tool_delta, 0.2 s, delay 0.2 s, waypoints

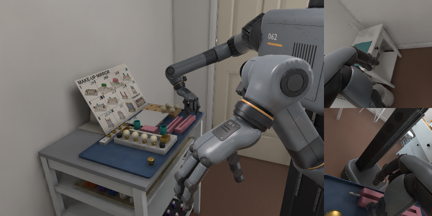R 137 511 1164, 4 100 -3, 70 -4 -72, 20, tips 17 21 123, 26 72 125, 6 44 75, -13 40 67. L 79 303 355, 0 100 0, 96 0 28, 96, tips 17 13 122, 29 -106 123, 6 -107 125, -18 -107 121. Camera 1346, -2 38 92, 100 4 0

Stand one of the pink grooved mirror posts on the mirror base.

R500500503500500501499t500501499i500500500m500500500r500500500 L499500500500500500500
